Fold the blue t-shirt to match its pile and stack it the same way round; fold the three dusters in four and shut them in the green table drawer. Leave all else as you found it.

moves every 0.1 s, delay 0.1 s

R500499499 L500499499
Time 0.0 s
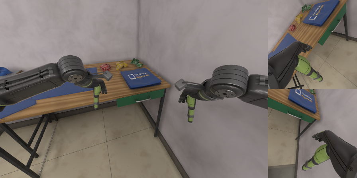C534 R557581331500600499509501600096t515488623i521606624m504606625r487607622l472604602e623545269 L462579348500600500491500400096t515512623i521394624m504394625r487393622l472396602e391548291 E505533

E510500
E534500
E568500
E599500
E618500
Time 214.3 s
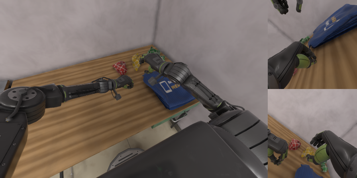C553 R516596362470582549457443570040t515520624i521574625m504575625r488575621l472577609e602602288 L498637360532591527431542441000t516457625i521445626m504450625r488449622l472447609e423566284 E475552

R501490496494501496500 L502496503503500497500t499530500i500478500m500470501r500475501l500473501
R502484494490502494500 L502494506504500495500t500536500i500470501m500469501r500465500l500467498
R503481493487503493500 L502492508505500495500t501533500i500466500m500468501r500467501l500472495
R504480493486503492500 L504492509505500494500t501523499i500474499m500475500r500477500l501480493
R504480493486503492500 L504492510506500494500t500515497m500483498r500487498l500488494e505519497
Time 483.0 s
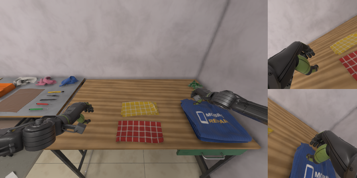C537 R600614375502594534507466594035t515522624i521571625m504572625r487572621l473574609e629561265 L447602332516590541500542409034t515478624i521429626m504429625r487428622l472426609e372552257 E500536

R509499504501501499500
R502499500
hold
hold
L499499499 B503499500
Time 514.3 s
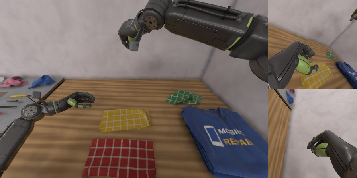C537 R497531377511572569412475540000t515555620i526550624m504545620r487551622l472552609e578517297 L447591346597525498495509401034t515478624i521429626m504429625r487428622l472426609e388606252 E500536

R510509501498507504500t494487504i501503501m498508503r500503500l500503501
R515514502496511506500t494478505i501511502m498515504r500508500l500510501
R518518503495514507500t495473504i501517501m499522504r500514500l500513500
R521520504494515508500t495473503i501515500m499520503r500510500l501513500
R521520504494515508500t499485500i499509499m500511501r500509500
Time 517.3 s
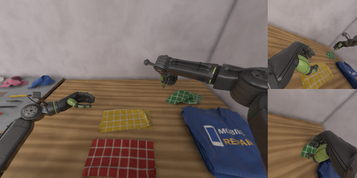C537 R552593386508599510567487573027t515526625i521567625m504568625r487568622l473569610e584541305 L447592346597525498495509401034t515478624i521429626m504429625r487428622l472426609e388606251 E500536

R515521501499517505500
R514522501499516505500
R513524501499516504500
R512525501499515504500e489513505
R511524501500513504500
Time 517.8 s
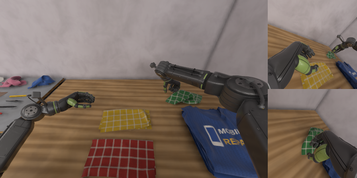C537 R559605387502600507587495549027t515526625i521567625m504568625r487568622l473569610e581549307 L447591346597525498495509401034t515478624i521429626m504429625r487428622l472426609e388606251 E500536

R508520501500510503500
R505515500500507502500
R503507500500504501500
hold
hold
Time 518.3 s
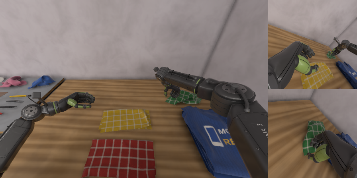C537 R562615387498600506594500533027t515526625i521567625m504568625r487568622l473569610e577555308 L447592346597525498495509400034t515478624i521429626m504429625r487428622l472426609e388606251 E500536

hold
hold
R501504499
R501511498
R501516498
R502517498
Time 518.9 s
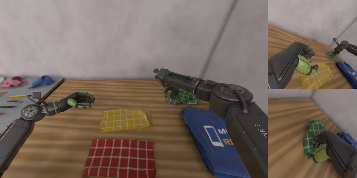C537 R562619387498600506594500533027t515526625i521567625m504568625r487568622l473569610e577556309 L447592346597525498495509400034t515478624i521429626m504429625r487428622l472426609e388606251 E500536

R501516498
R501513498
R501508499
R501504500
hold
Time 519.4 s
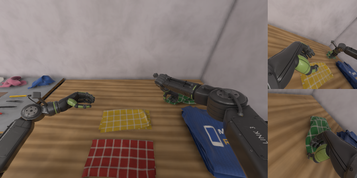C537 R562626387498600506594500533027t515526625i521567625m504568625r487568622l473569610e576560309 L447592346597525498495509401034t515478624i521429626m504429625r487428622l472426609e388606251 E500536

hold
hold
R501500499
R501503499
R501504499
R500504499
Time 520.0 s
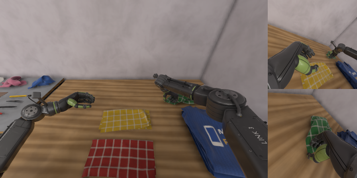C537 R563627387498600507594500533026t515526625i521567625m504567625r487568622l473569610e576561309 L447592346597525498495509401034t515478624i521429626m504429625r487428622l472426609e388606251 E500536

Rm500500501
Ri500501500
hold
R500503498
Rm499501502
Rt501500500
hold
R500503498m500502502
hold
Rt500506500i500495500m500495501r500494500l500495500
Rm500495500
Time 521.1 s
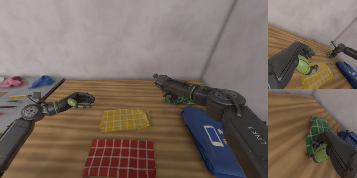C537 R563626388499600507594499533026t515526625i521567625m504566625r487568622l473569610e576561309 L447592346597525498495509401034t515478624i521429626m504429625r487428622l472426609e388606252 E500536

R500503498t500506500i500494500m500494500r500494500l500494500
Rt500505500i500494500m500495500r500494500l500494499
Rt500505500i500494500r500494500l500494500
Rt499505500i500494500m500496501r500494500l500494500
Rt499506500i500494500m500496501r500494500l500495500
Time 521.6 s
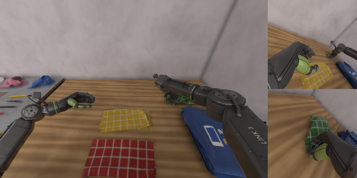C537 R563627387498600507594499533009t516534625i521559626m504558625r487558622l473560609e576561309 L447592346597525498495509401034t515478624i521429626m504429625r487428622l472426609e388606252 E500536

Rt500506500i500494500m500496501r500494500l500494500
Rt500506499i500493499m500496500r500494500l500494500
Rt500507499i500493498m500496500r500494499l500494500
Rm500496500
Rt500502499i500497499m500496500
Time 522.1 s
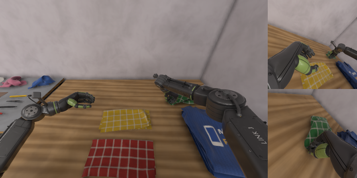C537 R563627387498600507594499533000t515540625i521552626m504551625r487549622l472551610e576561309 L447592346597525498495509401034t515478624i521429626m504429625r487428622l472426609e388606252 E500536

Rt501508498i499495499m500499500
Rt502516494i499491497m500498499
Rt503524491i498487495m501496498
Rt503526489i498487494m501495497
hold
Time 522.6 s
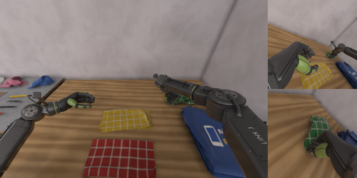C537 R563627387498600507594500533000t515540625i521551626m504549625r487547621l472549609e576561309 L447592346597525498495509401034t515478624i521429626m504429625r487428622l472426609e388606252 E500536

hold
hold
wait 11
R500499498
R499495498
R497489498
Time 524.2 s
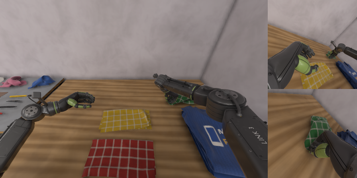C537 R562626387498600506594500533000t513542625i518552626m504550625r487547621l472549609e576561309 L447592346597525498495509400034t515478624i521429626m504429625r487428622l472426609e388606251 E500536

R496483497
R496480497
R496481498501498499500
R496482498501497498500
R496482498501497497500
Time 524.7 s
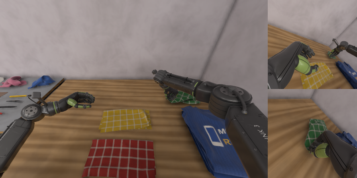C537 R560618386499600507594498535000t513542625i518552626m504550625r487547621l472549609e577557309 L447592346597525498495509401034t515478624i521429626m504429625r487428622l472426609e388606251 E500536

R496485499501498498500
R497489499501498499500
R499494499500499499500
hold
R501499499500500500500
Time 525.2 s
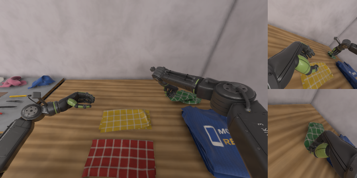C537 R558612386502600508593495538000t513542625i518552626m504550625r487547621l472549609e577554308 L447592346597525498495509401034t515478624i521429626m504429625r487428622l472426609e388606251 E500536

R501499499
hold
R500498499
R500492500501499499500
R500485500501497498500 L501498499
R500476501502495497500i502485494e501485499 L501496499
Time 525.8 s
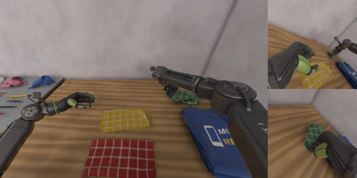C537 R558610387503600509592494539000t513542625i518552626m504550625r487547621l472549609e577553308 L447592346597525498495509400034t515478624i521429626m504429625r487428622l472426609e388606251 E500536

R500468501503494496500 L501495498
R499464501503494495500 L500495498
R499465501503494495500t503521491 L500495499
R498464501503494495500 L500494499
R498463501503494495500 L500494498
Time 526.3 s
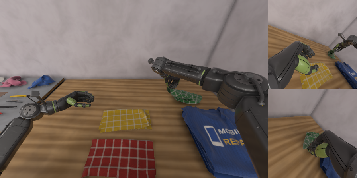C537 R557593388510598515586484548000t514545624i521551626m504551625r487547621l472549609e578545307 L446590346597525498495509401034t515478624i521429626m504429625r487428622l472426609e388606251 E500536

R497463500503494495500e497480497 L500493498
R497462499503494495500 L500493498
R496461499503494494500 L500492498
R496461498504494493500 L500492498500499500500
R494459498505493492500 L500492498500498499500
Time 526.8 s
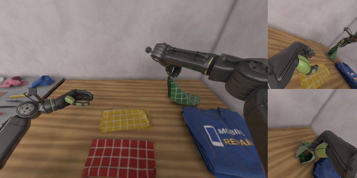C537 R556573389518596522578473556000t514545624i521551626m504552626r487547621l472549609e578535305 L446587345597525498495509400034t515478624i521429626m504429625r487428622l472426609e387604252 E500536

R494457498506493492500e497479493 L500491497
R492457497506493491500e494478493 L499490497500499499500
R490457497506494491500e491480494 L499489497500499498500
R488458498506494491500 L499489497500498498500
R488458498505493491500 L499489496
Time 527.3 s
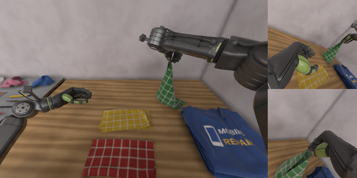C537 R551550389530589534565455561000t514545624i521551626m504551626r487547621l472549609e576524301 L445582344597523500498509400034t515478624i521429626m504429625r487428622l472426609e385603251 E500536

R488460498505493492500 L499490496500499499500
R486462497506493492500 L499490496500498498500
R483464497507494493500e489485493 L499490496500497498500
R479465495506494495500e486485493 L499490495500496498500
R475465493506495496500e483486494 L499491495499496498500
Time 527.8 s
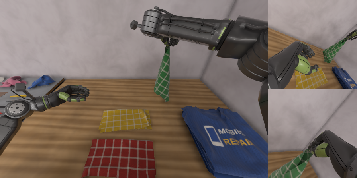C537 R543530388537580547550440563000t514545624i521551626m504551626r487547621l472549609e571516298 L444577343598520504503508400034t515478624i521429626m504429625r487428622l472426609e383601248 E500536

R472466492506495496500e481488495 L498492495499496498500
R469468491506494496500e480488494 L498491494499496498500
R467471490506494496500 L498491494499496497500
R467474488507494496500 L499490494499496497500
R468479488506495497500 L499490493499496498500
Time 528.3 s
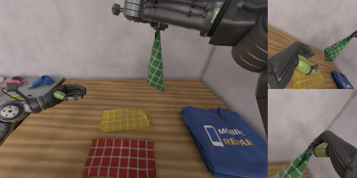C537 R526513385537571559538430560000t514545624i521551626m504551626r487547621l472549609e562509295 L442573341598515512511506401034t515478624i521429626m504429625r487428622l472426609e381599244 E500536

R471484488505495498500 L499491493499495497500
R472488487503495498500 L499490492499494495500
R473490485502495499500e486493494 L500490491499494494500
R474491484502495499500e486493493 L500490491499494494500
R479494486502496499500 L500492492499495495500
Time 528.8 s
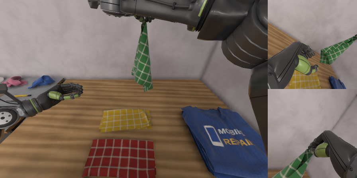C537 R510506378534566567530425558000t514545624i521551626m504552626r487547621l472549609e553506292 L441568337597508522522502402034t515478624i521429626m504429625r487428622l472426609e378596237 E500536

R485498489501497500500 L501494494499496496500
R493498494e497502502 L501496497
R499499497
R502500499500500500500
L501499499
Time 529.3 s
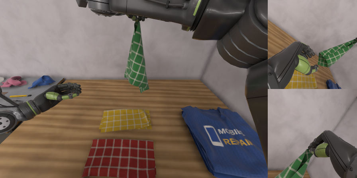C537 R504505375532565569528424558000t514545624i521551626m504552626r487547621l472549609e551505291 L441566336596504526526500404034t515478624i521429626m504429625r487428622l472426609e377594234 E500536

hold
hold
hold
hold
hold
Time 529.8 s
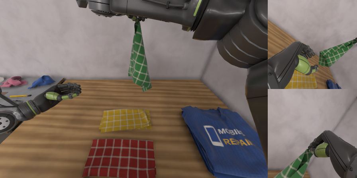C537 R504505375532565569527424558000t514545624i521551626m504552626r487547621l472549609e551505291 L441566336596504526526500404034t515478624i521429626m504429625r487428622l472426609e377594234 E500536

hold
hold
hold
hold
hold
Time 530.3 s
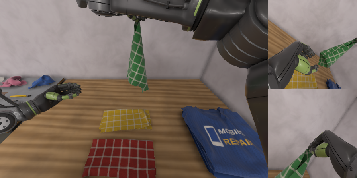C537 R504505375532565569527424558000t514545624i521551626m504552626r487547621l472549609e551505291 L441566336596504526526500404034t515478624i521429626m504429625r487428622l472426609e377594234 E500536

hold
hold
hold
hold
hold
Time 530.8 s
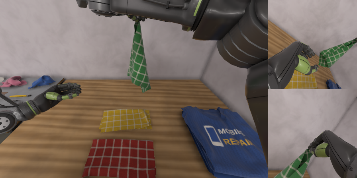C537 R504505375532565569527424558000t514545624i521551626m504552626r487547621l472549609e551505291 L441566336596504526526500404034t515478624i521429626m504429625r487428622l472426609e377594234 E500536

hold
hold
hold
hold
hold
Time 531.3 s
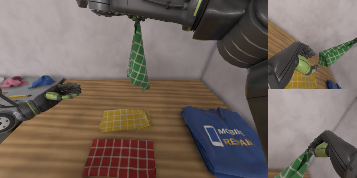C537 R504505375532565569527424558000t514545624i521551626m504552626r487547621l472549609e551505291 L441566336596504526526500404034t515478624i521429626m504429625r487428622l472426609e377594234 E500536

hold
hold
hold
hold
hold
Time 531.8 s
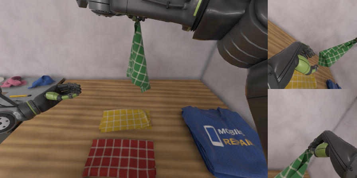C537 R504505375532565569527424558000t514545624i521551626m504552626r487547621l472549609e551505291 L441566336596504526526500404034t515478624i521429626m504429625r487428622l472426609e377594234 E500536

hold
hold
hold
hold
hold
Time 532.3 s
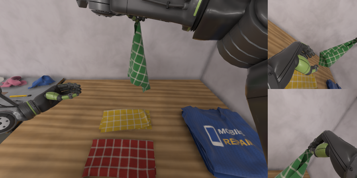C537 R504505375532565569527424558000t514545624i521551626m504552626r487547621l472549609e551505291 L441566336596504526526500404034t515478624i521429626m504429625r487428622l472426609e377594234 E500536

hold
hold
hold
hold
hold
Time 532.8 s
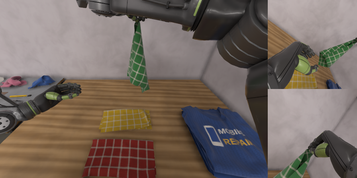C537 R504505375532565569527424558000t514545624i521551626m504552626r487547621l472549609e551505291 L441566336596504526526500404034t515478624i521429626m504429625r487428622l472426609e377594234 E500536

hold
R501499499500497500500t503519492i499487495
R502498499500493500500t503517493i499488495m500494497
R503498498500489500500t503515494
R502499497500487500500t503514494i498489496
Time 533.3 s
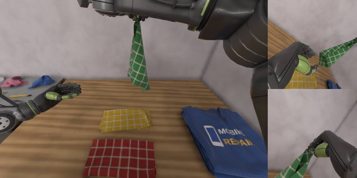C537 R504505375527565571523424560000t514545624i522551626m504551626r487547621l472549609e554505292 L441566336596504526526500404034t515478624i521429626m504429625r487428622l472426609e377594233 E500536

R501499498500486500500
R501499498500485500500t503513495i499490496m501495498
R501499498501485500500t503513495
R502499498501485501500e526504498
R502498498500485501500t503514495
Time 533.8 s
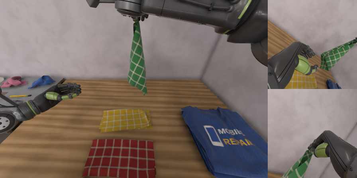C537 R503505375508564576506423564000t513544624i522549625m504551626r487547621l472549609e568506292 L441566336596504526526500404034t515478624i521429626m504429625r487428622l472426609e377594233 E500536

R502498498500485500500
R501499499500485500500
R502499499500485500500
R502499499500485500500
R502499499500485500500e518508499
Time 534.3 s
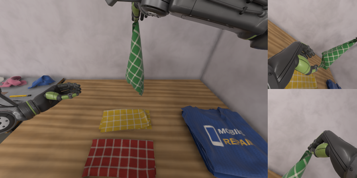C537 R502505375486565575489424564000t513544624i522548625m504550626r487547621l472549609e580510292 L441566336596504526526500404034t515478624i521429626m504429625r487428622l472426609e377594234 E500536

R501499499500485500500
R501499499501485501500t503514495
R502499500501485501500
R502499500500485500500
R501498499500485500500
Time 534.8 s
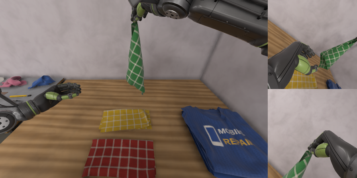C537 R501505375466564569472423558000t514543624i522548625m504550626r487547621l472549609e589516292 L441566336596504526526500404034t515478624i521429626m504429625r487428622l472426609e377594233 E500536

R501499499500486500500
R501499500500485500500e505504500
R502498500500485500500
R502498500500486500500
R502499500501486500500
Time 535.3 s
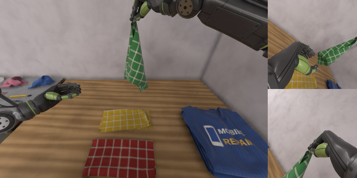C537 R501505375449565557457424548000t514543624i522548625m504550625r487547621l472549609e593519292 L440566336596504526526500404034t515478624i521429626m504429625r487428622l472426609e377594233 E500536

R501499500501485500500
R501499500500485500500
R501499500500485500500
R500498500501485500500
R500498500501485500500
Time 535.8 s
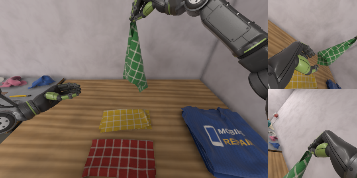C537 R500505375435564541446424535000t514543625i522548625m504550625r487547621l472549609e589531300 L440566336596504526526500404034t515478624i521429626m504429625r487428622l472426609e377594233 E500536

R500499500501485500500
R501499500501488500500
R501499500501492500500
R501499499500496500500
hold
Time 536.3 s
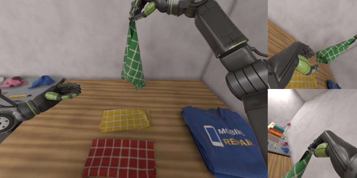C537 R499505375428564527440423522000t514543625i522548625m504550625r487547621l472549609e579535305 L441566336596504526526500404034t515478624i521429626m504429625r487428622l472426609e377594233 E500536

hold
hold
hold
hold
hold
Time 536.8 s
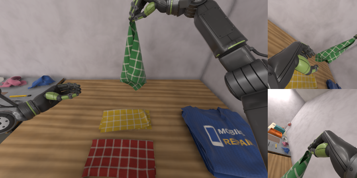C537 R499505375428564526440423522000t514543625i522548625m504550625r487547621l472549609e578535305 L441566336596504526526500404034t515478624i521429626m504429625r487428622l472426609e377594233 E500536

B499502500
B494510500
B486522500
B478533500
B472542501
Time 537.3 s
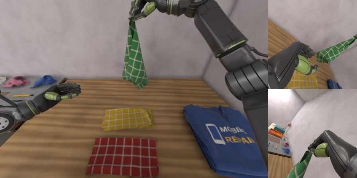C537 R499505375427564526441423523000t514543625i522548625m504550625r487547621l472549609e578535305 L440566335596504526526500404034t515478624i521429626m504429625r487428622l472426609e377594233 E500536

B468548501
B466551500
R502500501 B467550500
B470546501
B475539501
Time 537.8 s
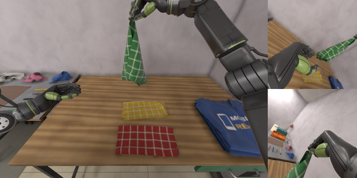C536 R499505375428564526440423522000t514543625i522548625m504550625r487547621l472549609e582535307 L441566336596504526526500404034t515478624i521429626m504429625r487428622l472426609e380594235 E500536

B479530500
B485518500
B493507501
hold
hold
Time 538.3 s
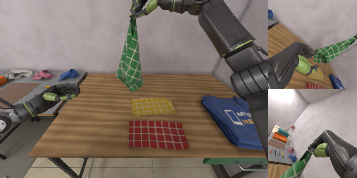C537 R500504372428564527440423522000t514543625i522548625m504550625r487547621l472549609e583535302 L442565333596504526526500404034t515478624i521429626m504429625r487428622l472426609e378594229 E500536

R498504502500499500500
hold
hold
hold
hold
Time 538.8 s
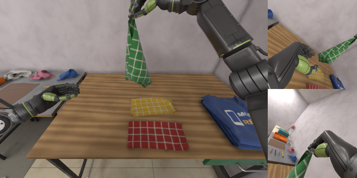C537 R499504371428564526440423521000t514543625i522548625m504550625r487547621l472549609e581535301 L441566332596504526526500404034t515478624i521429626m504429625r487428622l472426609e378594227 E500536

L502500498
hold
hold
R501500496
hold
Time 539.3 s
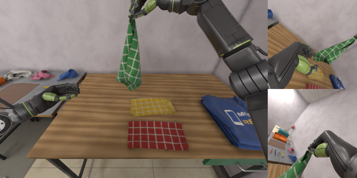C537 R499504372428564526440423522000t514543625i522548625m504550625r487547621l472549609e581535300 L441566332596504526526500404034t515478624i521429626m504429625r487428622l472426609e377594227 E500536

hold
hold
hold
hold
hold
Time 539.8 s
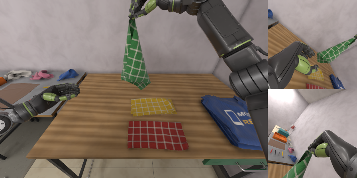C537 R499504372428564526440423522000t514543625i522548625m504550625r487547621l472549609e581535301 L441566332596504526526500404034t515478624i521429626m504429625r487428622l472426609e377594227 E500536

hold
hold
hold
hold
hold
